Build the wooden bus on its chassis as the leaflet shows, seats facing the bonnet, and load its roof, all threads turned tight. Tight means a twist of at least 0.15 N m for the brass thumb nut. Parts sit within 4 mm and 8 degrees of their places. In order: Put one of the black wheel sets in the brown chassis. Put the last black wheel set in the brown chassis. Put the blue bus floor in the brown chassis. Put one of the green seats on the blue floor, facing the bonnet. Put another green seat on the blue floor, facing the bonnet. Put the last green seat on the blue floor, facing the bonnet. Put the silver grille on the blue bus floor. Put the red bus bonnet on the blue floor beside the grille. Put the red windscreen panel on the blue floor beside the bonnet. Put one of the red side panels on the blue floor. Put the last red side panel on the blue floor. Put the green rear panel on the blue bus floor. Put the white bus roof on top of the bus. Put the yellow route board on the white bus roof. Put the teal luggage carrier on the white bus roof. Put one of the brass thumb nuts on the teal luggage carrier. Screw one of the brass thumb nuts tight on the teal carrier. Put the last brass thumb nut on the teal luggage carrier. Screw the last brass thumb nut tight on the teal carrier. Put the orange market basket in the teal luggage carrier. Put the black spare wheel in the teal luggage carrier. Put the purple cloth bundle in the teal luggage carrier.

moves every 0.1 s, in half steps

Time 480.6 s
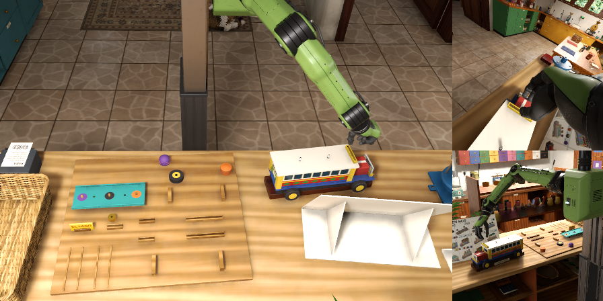C546 R621741503490597522595502532022t515529624i523565625m506565626r490540567e554644500

hold
B499500500
B493500495
B481500487
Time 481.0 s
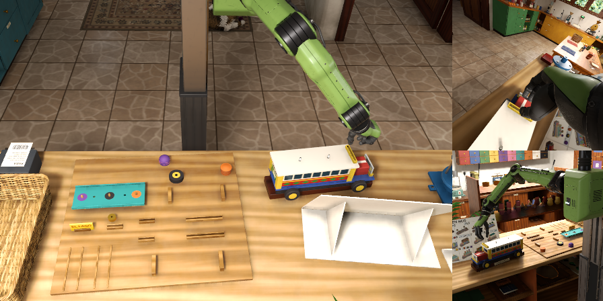C546 R620741502490597521595503532022t515529624i523565625m506565626r490540567e553644500

B468501478
R489496498 B455501470
R486496498 B446502464
B439502460
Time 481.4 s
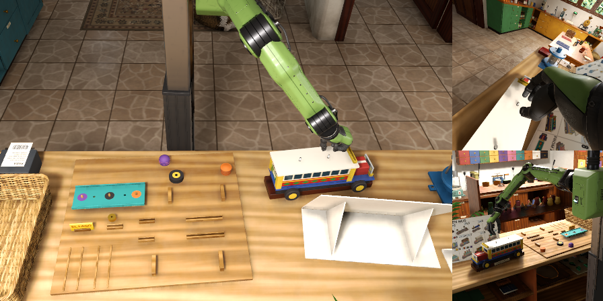C546 R597741495491597522597503525022t515529624i523565625m506565626r490540567e525644496

B437502458
R502500501 B437502458
B440502459
B447502464
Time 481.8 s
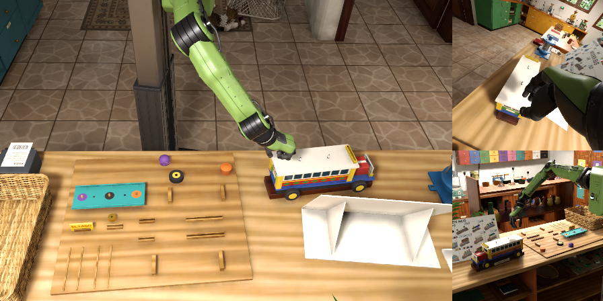C546 R548741484495597523599502512022t515529624i523565625m506565626r490540567e483644495

B457501471
R507500501 B469501480
B482501489
R513502501
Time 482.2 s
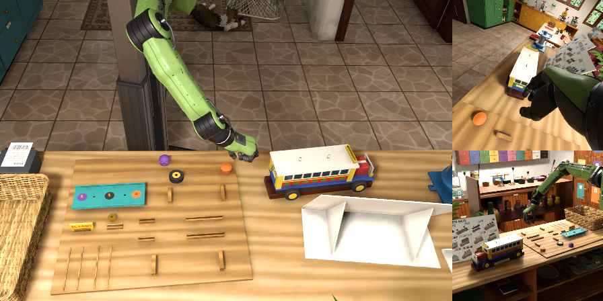C546 R525740481497597523600502505022t515529624i523565625m506565626r490540567e460644496

hold
hold
hold
hold
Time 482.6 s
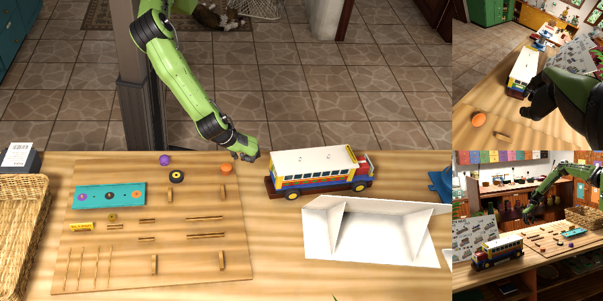C546 R526741481496597523600503505022t515529624i523565625m506565626r490540567e461644497

R488504489500506500500 B500500500
R480512474500514500500
R466522457499522502500
R454526446499526502500
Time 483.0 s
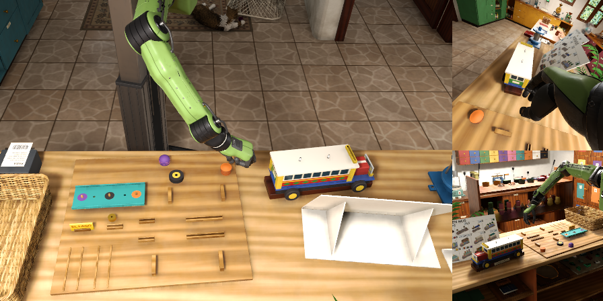C546 R522743476498597523600503496022t515529624i523565625m506565626r490540567e458647496

R445528444499530502500
R441528446499530502500
R441528449500530503500
R439526452499528504500
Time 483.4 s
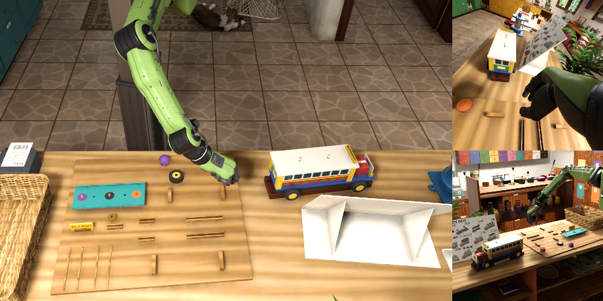C546 R510749464502597523597504475022t515529624i523565625m506565626r490540567e450653496

R436528455497528503500
R433528458497528503500
R431526461499528504500
R431524463499526504500
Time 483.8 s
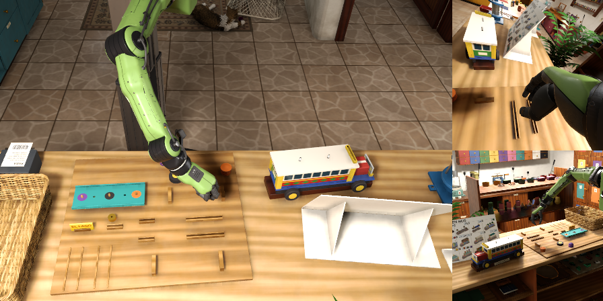C546 R498754456504598522590505457022t515529624i523565625m506565626r490540567e443658498

R430524465499526504500
R427524468497526503500
R426524469497526503500
R425524474499526504500
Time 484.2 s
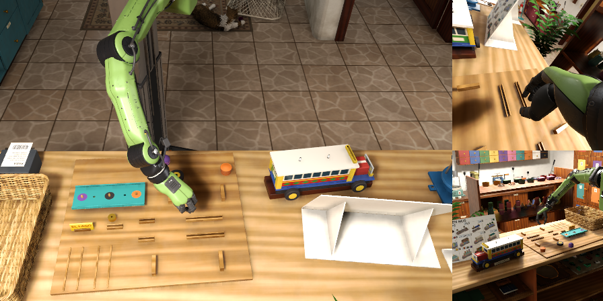C546 R481760447506598520579507439022t515529624i523565625m506565626r490540567e437662500

R423522478499524504500
R422522480499524504500
R422520482499524504500
R421520484498524506500
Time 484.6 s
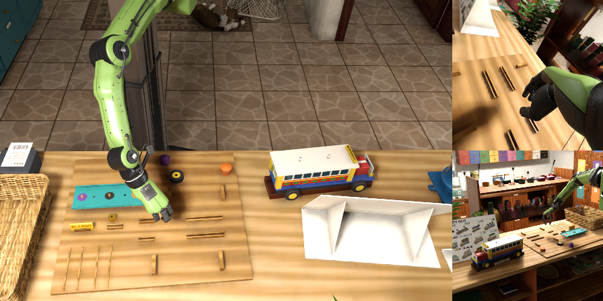C546 R464765442507598518566509426022t515529624i523565625m506565626r490540567e431667502

R421518487498524506500
R419518490498524506500
R419516493499522504500
R419516495499522504500
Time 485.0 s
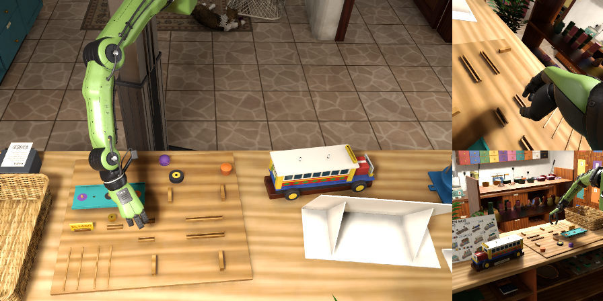C546 R449768440506599515554510416022t515529624i523565625m506565626r490540567e425670505

R419516498498522506500
R418514500498522506500
R418512503498522506500
R418512505498522506500
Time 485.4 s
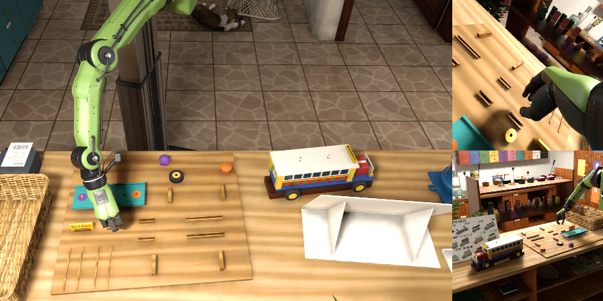C546 R429772439505599513537510408022t515529624i523565625m506565626r490540567e419673509

R420510507498522506500
R418510508498520506500
R419508511498520506500
R422508514498520506500
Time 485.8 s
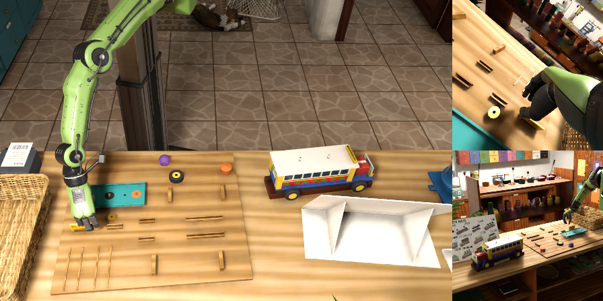C546 R414774440503599511524510403022t515529624i523565625m506565626r490540567e415677512

R436506513498516506500
R454502510499512504500
R476500506
R492500503
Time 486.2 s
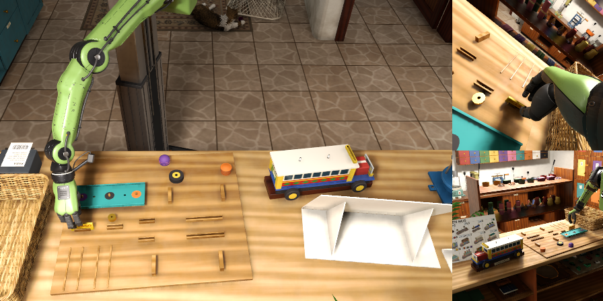C546 R401775442501600509513509401022t515529624i523565625m506565626r490540567e412678515

hold
hold
R506518500493502502500
R508536497487504502500
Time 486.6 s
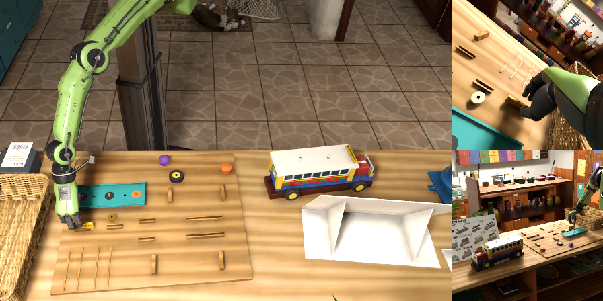C546 R402777442500600506512506401022t515529624i523565625m506565626r490540567e412679515

R507540501486504501500
R503534500490502502500
R502520501494502500500
hold
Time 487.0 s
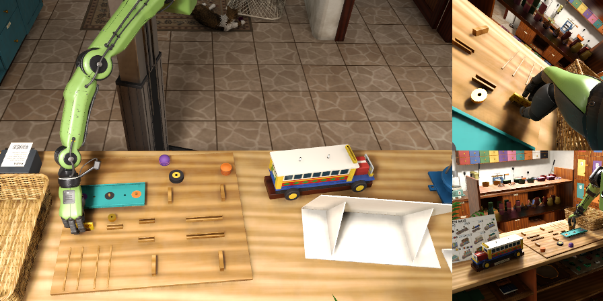C546 R402783442500600500510500400022t515529624i523565625m506565626r490540567e413687519

hold
R500500500t500503500i500497500m500495499
Rt500504500i500496500
Ri500496500m500495500
Rt500503500i500496500m500496500
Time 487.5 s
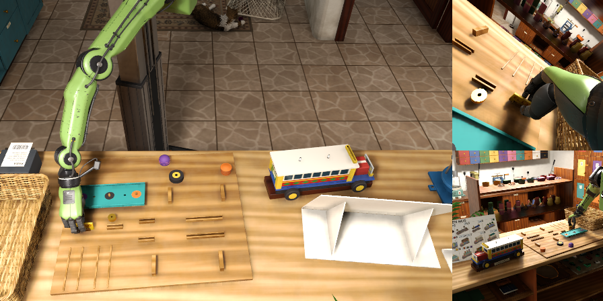C546 R402783442500600500510500400015t515531624i523562625m506561625r490540567e413687519

Rt500503500i500496500m500496500
Ri500495500m500495500
Rt500503500i500495500m500495500
Rt500503500i500495500m500495500
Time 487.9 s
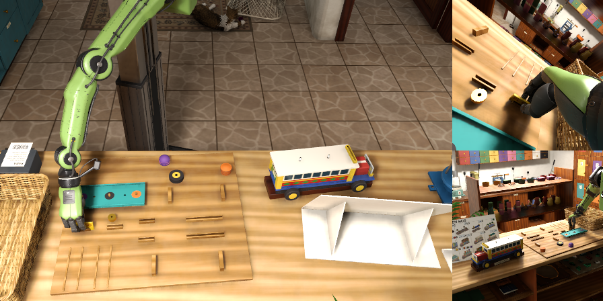C546 R402783442500600500510500400006t515535624i524556625m506555625r490540567e413687519

Rt500503500i500495500m500498500
Rt500501501i500495500m500500499
Rt500503499i499498499m500498499r500500499
Rt500508497i499497498m500495498r500500497
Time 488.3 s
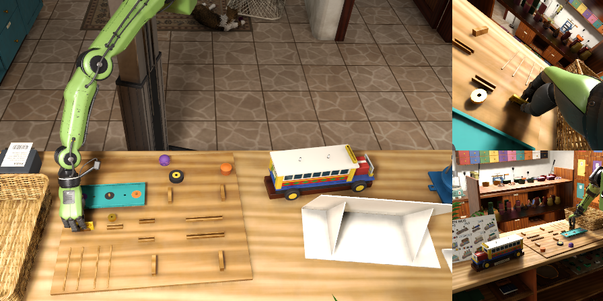C546 R402783442500600500510500400003t515536625i524553626m506554625r490540566e413687519

Rt501511495i498496497m500494497
Rt501510496r500500497
Rt501510497i499494498m499494497r500500497
Rr500500497
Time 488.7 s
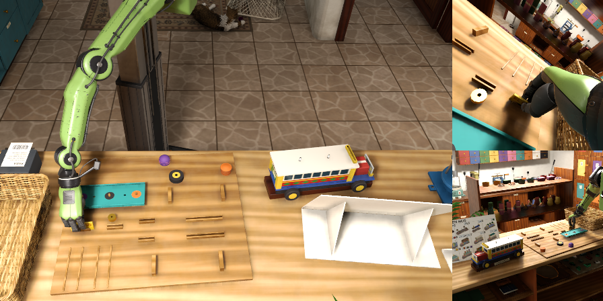C546 R402783442500600500510500400001t515538623i523554625m507554625r490540563e413687519

Rr500500497
Rr500500497
R500492500
R500486500r500501497e498486499
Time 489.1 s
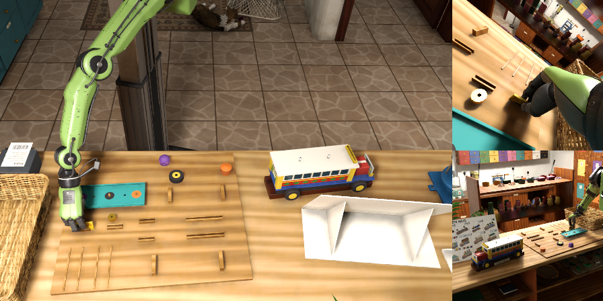C546 R402783442500600500510500400001t515537624i524553625m506554625r490540559e413687518

R502484501e502486501
hold
Rm500494498r500501499
hold
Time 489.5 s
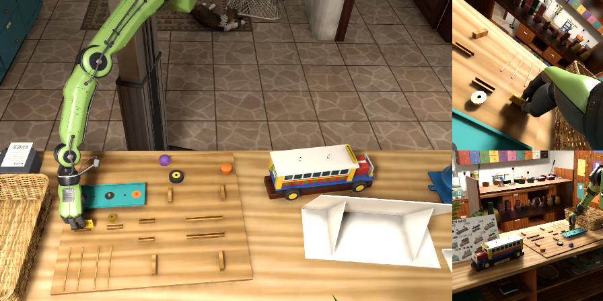C546 R402781442500600500510500400001t515537624i524553625m506553625r490541557e413685519

hold
Rr500501499
R500492500
R497474497506498500500
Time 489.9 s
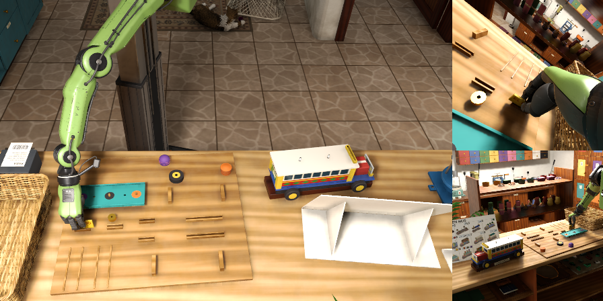C546 R402780442500600500510500400001t515537624i524553625m507553626r490543556e413685518

R502454494511496499500
R518444492517492499500
R542450492517486499500
R572476488510476501500
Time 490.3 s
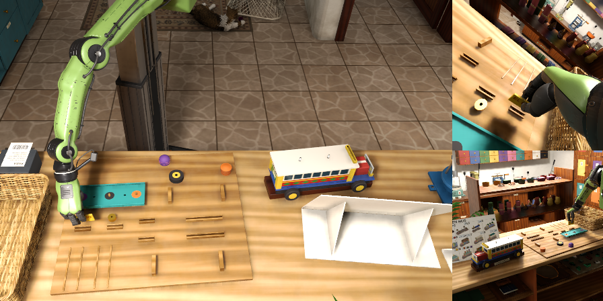C546 R405771441501600509514509401001t515537624i524553625m507553626r490543555e414673513

R594498487500470500500
R606506489496468499500
R607502496496466499500
R608500501496466499500
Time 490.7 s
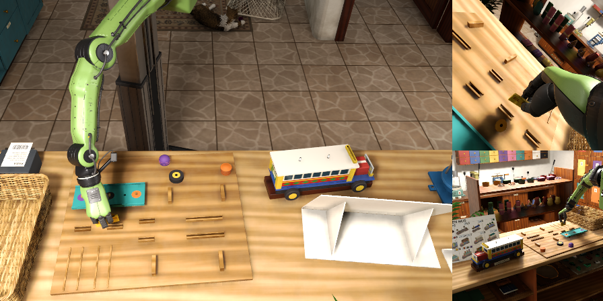C546 R427771439498600509538509408001t515537624i524553625m507553626r490543555e419671508

R608498504496466499500
R607494509497466497500
R607490511497466497500
R605488517497466497500
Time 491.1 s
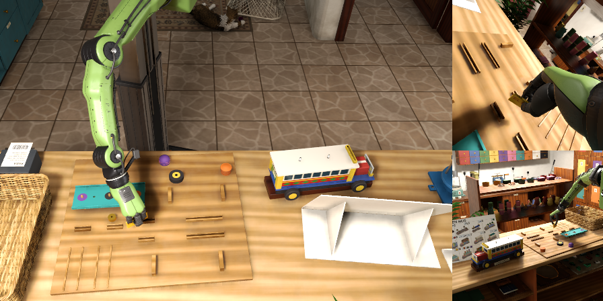C546 R450770440497600506560507420001t515537624i524553625m507553626r490543555e425668505

R603486522498466496500t502510497
R604482527500466497500
R601478530500466497500
R599476533500466497500
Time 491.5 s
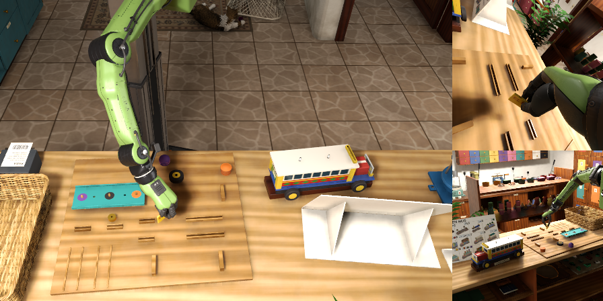C546 R472766446497600504578505438001t516537624i524553625m507553625r490543555e432664501

R599474536501466496500
R596470539501466496500
R593468542500468497500
R591466545501470498500
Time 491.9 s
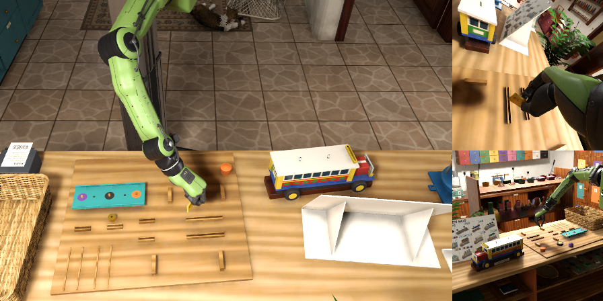C546 R492760454499600504591503459001t516537624i524553625m507553625r490543555e440658498

R588464548503470497500
R587460550504470495500
R584458553504472495500
R582456556507474495500
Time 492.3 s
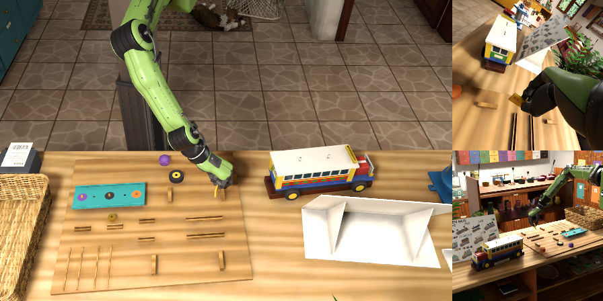C546 R511752465499600506598502480001t516537624i524553625m507553625r490543555e450651497

R576454559507474495500
R572450560510476495500
R563450558511480494500
R548460548510486495500
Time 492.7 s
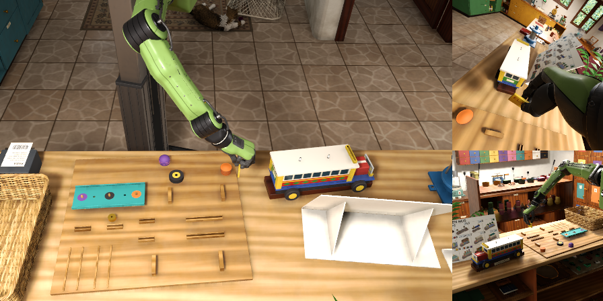C546 R526742478501599513600499497001t516537624i524553625m507553625r490543555e458644496

R532472533508490497500
R512486516
hold
R500498500
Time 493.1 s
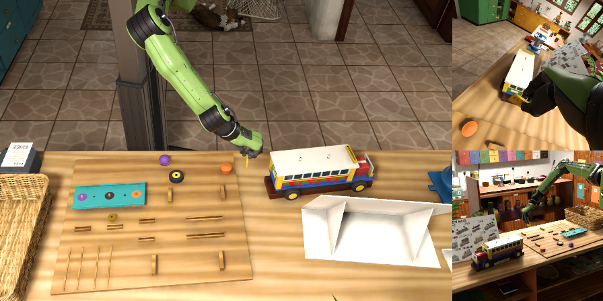C546 R530739482502599516600498501001t516537624i524553625m507553625r490543555e460641497

R500500500
B502500501
B509500506
B521500514
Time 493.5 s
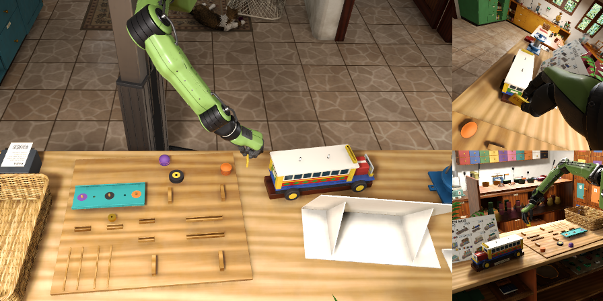C546 R532738482502599516600497502001t516537624i524553625m507553625r490543555e462642496

B535501523
R513504501 B547501531
B556502536
B561502539
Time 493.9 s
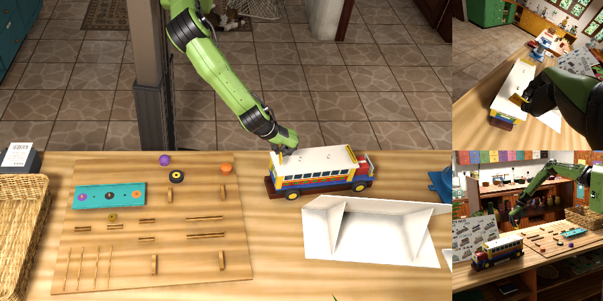C546 R562739487501599516599498510001t516537624i524553625m507553625r490543555e491642495

B563502541
B562502540
R499498502 B558502538
B550502532
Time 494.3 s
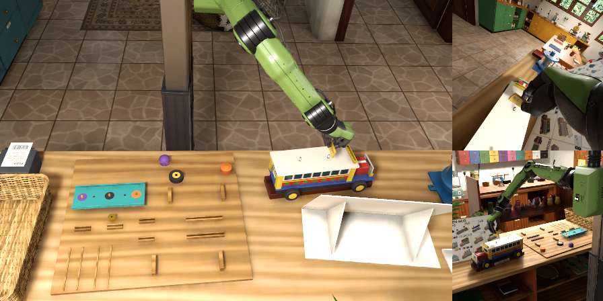C546 R604739497498599516598498522001t516537624i524553625m507553625r490543555e532641497

B539501525
B526501516
R489496498 B513500507
hold
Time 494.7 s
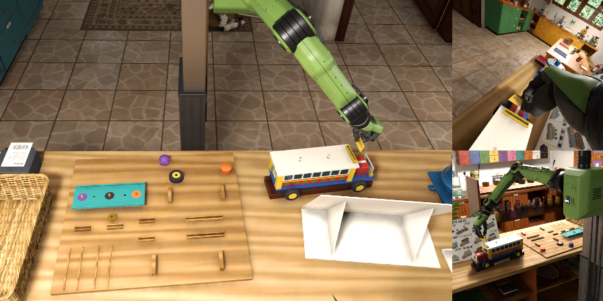C546 R624739504497599516596498527001t516537624i524553625m507553625r490543555e551641499

hold
hold
hold
hold
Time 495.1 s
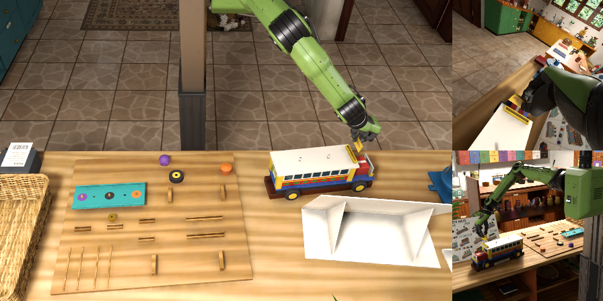C546 R622738503498599516596498527001t516537624i524553625m507553625r490543555e551641499

hold
hold
hold
hold
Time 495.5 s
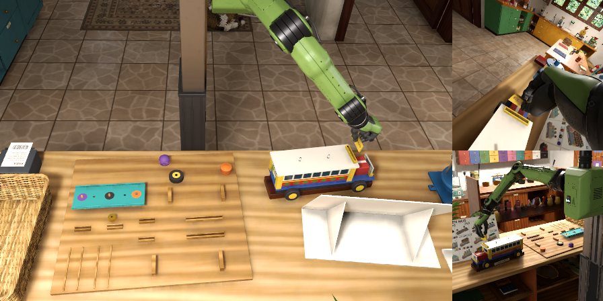C546 R622738503498599516596498527001t516537624i524553625m507553625r490543555e551641499

hold
hold
R500494500
R499492502
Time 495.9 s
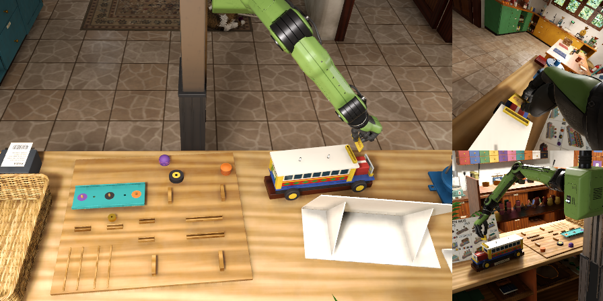C546 R622738503498599516596498527001t516537624i524553625m507553625r490543555e551641499

R499494502
hold
hold
R500516500489504498500
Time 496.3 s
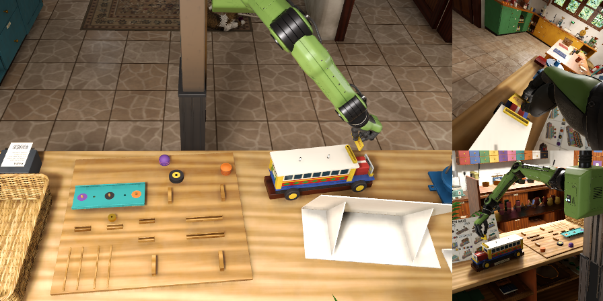C546 R622738503498599516596498527001t516537624i524553625m507553625r490543555e551641499

R497532500479508497500
R492538503473510498500
R490532502473508498500
R493518502483504498500
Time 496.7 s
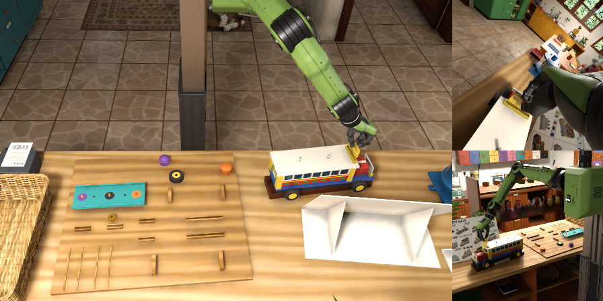C546 R621744503500600499598500521001t516537624i524553625m507553625r490543555e551641499

hold
hold
hold
R502500501
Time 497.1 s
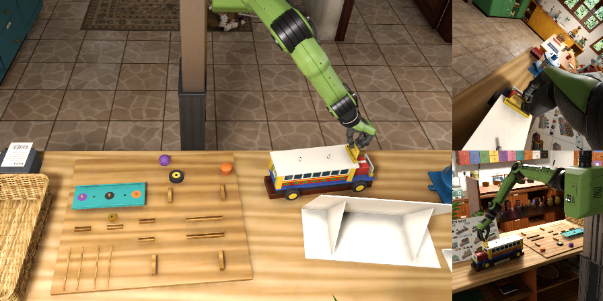C546 R621745503501600496598500521001t516537624i524553625m507553625r490543555e551641499

R502502501
hold
R500504500
R500506500
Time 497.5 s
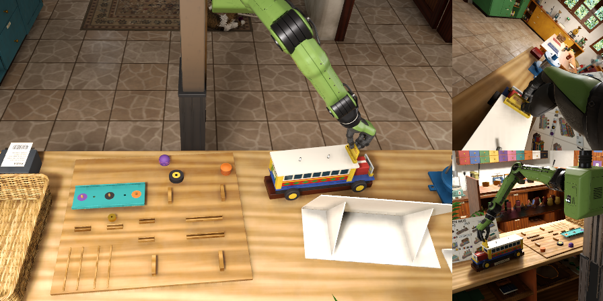C546 R621746503501600496598500521001t516537624i524553625m507553625r490543555e551642499

R500508500
R500508500
R500508500
R499508502
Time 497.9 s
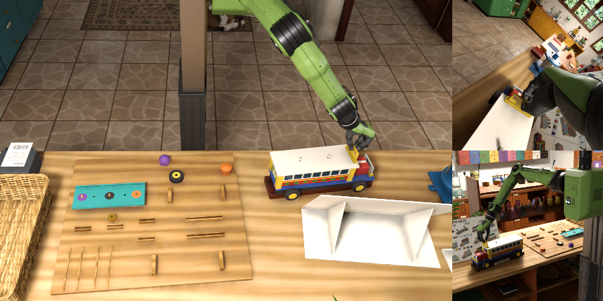C546 R621748503501600497598500521001t516537624i524553625m507553625r490543555e551644499

R499510502
R500510500
R502508501
R502506501
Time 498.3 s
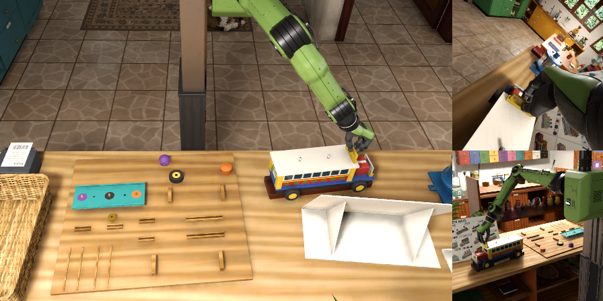C546 R621750503501600497598500521001t516537624i524553625m507553625r490543555e551646499

R500506500
R500504500
hold
R499502502
hold
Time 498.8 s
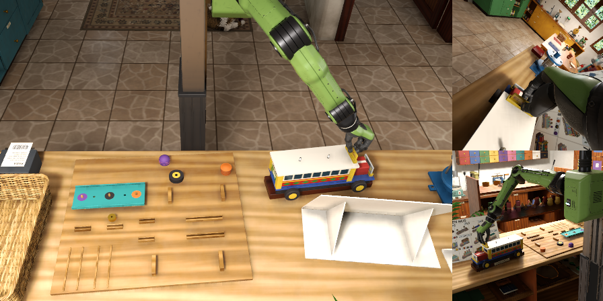C546 R621751503501600496598500521001t516537624i524553625m507553625r490543555e551647499

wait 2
Rt501509498i499496499m499495498
Rt500503499i500499499m500498499
Rt500499500i500501500m500501500
Rt500498500i500502500m500502500
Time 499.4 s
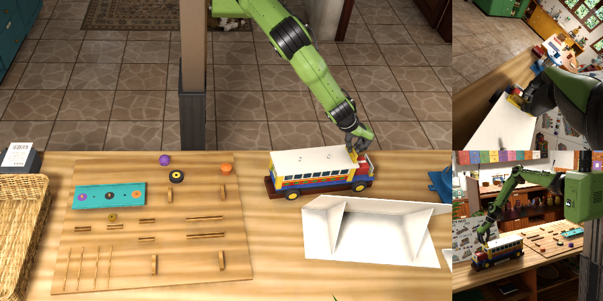C546 R621751503501600496598500521002t516537624i524554625m507553626r490543555e551647499

Rt500497500i500503500m500504500
R500500500t500496500i500504500m500504500
Rt500495500i500507500m500508500r500498504
Rt500498500r500497506
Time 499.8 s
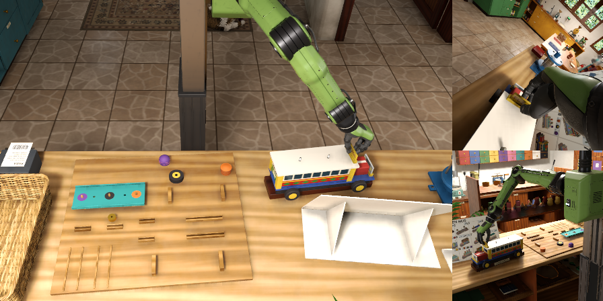C546 R621751503501600497598500521011t516532624i524558625m507558625r490542556e551647499

Rr500498508
hold
Rr500500504
hold
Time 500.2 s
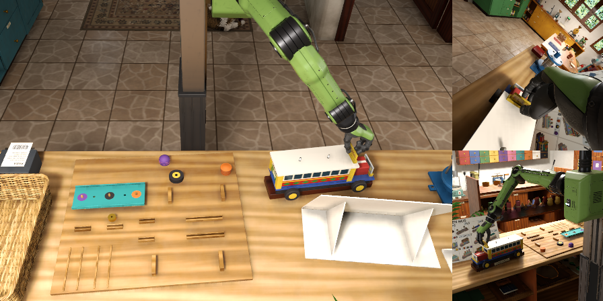C546 R621751503501600497598500521016t516531624i524562625m507563626r490540564e551647499

Rr500500502
Rt499500500
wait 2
R500490500e500490500
R500474500e500476500
R499462502e500462500
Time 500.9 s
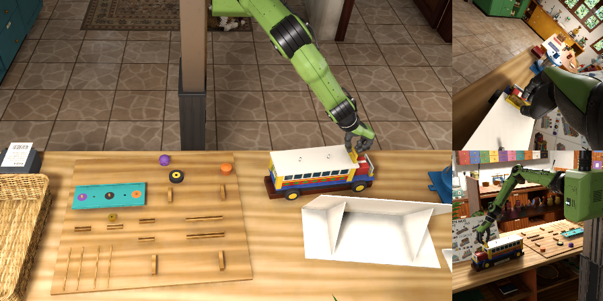C546 R621750503501600497598500521016t515531624i524562625m507563626r490540566e551644499

R499460502e498462499
R499472502e498472499
Re500488500
hold
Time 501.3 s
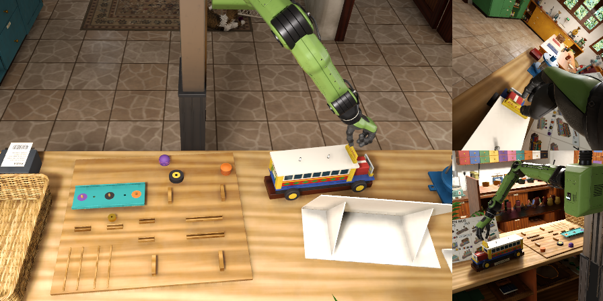C546 R621743503501600496598500521016t515531624i524562625m507563626r490540566e551639499

hold
hold
hold
Rt500499500i500502500
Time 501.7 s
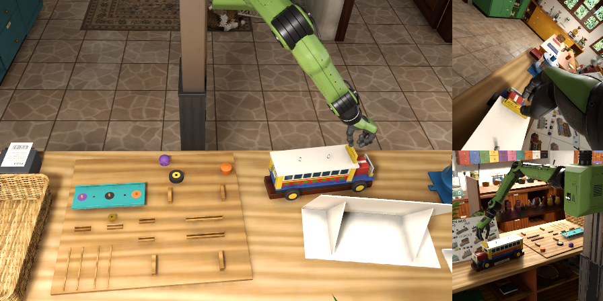C546 R621743503501600497598500521016t515531624i524562625m507563626r490540566e551639499

Rt500489502i501515501m500507501r500500502
Rt497466501i500539497m500527500r499503519
Rt500446491i499552489m499546494r497533545
Rt500447482i498550481m497555484r496571542
